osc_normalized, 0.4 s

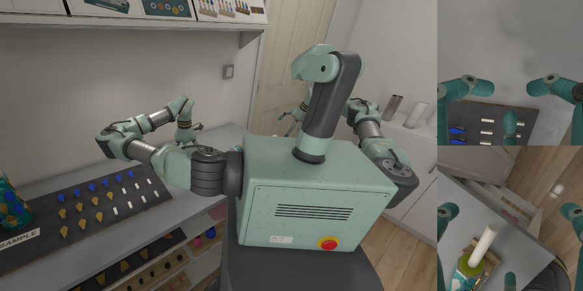R 725 -209 138, 29 24 -93, -71 -59 -38, 138, tips 0 -77 146, 66 38 147, -66 38 147. L 411 344 121, 0 -1 -100, -22 -97 1, 43, tips 0 30 132, 25 -15 133, -25 -15 133. Base. Camera -335 196 659, 84 0 -54, 3 -100 5

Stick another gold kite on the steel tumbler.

[0.000, 0.000, 0.000, 0.000, 0.000, 0.000, -0.95, 0.000, 0.000, 0.000, 0.000, 0.000, 0.000, 0.000, 0.000, 0.000, -0.359, 0.600, -0.090, -0.004, -0.004, 0.399, 0.39, 0.000, 0.000, 0.000, 0.000, 0.000, 0.000, 0.000, 0.000, 0.000, 0.000, 0.000, 0.000]
